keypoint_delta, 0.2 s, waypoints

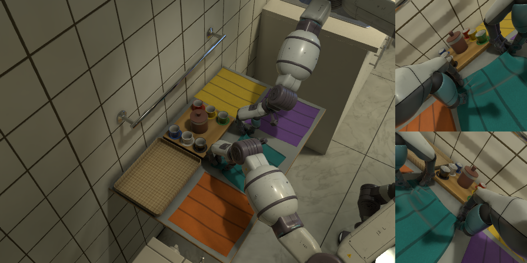R 179 1253 1008, 0 100 -1, -93 1 38, 0, tips 22 49 152, 30 69 154, 6 68 153. L 72 1258 845, -1 100 0, 71 1 -70, 28, tips 22 -38 152, 30 -85 154, 6 -88 154. Base. Camera 1278, -2 78 63, 100 2 0

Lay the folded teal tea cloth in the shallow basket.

R500500500t501509497i500492497m500498499 L502503498511500490493500508t500512501i500494500m500498500 B500500500
